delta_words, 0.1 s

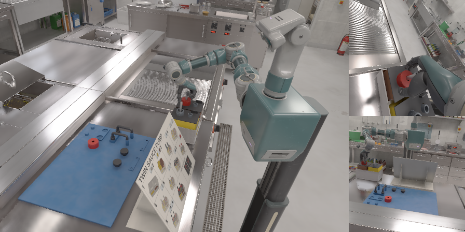R 120 719 1228, 1 100 1, 85 -1 53, 61, tips 15 9 124, 24 85 125, 7 85 125, -10 40 65, -22 39 59. Base. Camera 892, 5 57 82, 100 -8 0

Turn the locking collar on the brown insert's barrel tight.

R right 0 ccw 7 open 1t500500500i500500500m500500500r500500500l500500500 B500500500
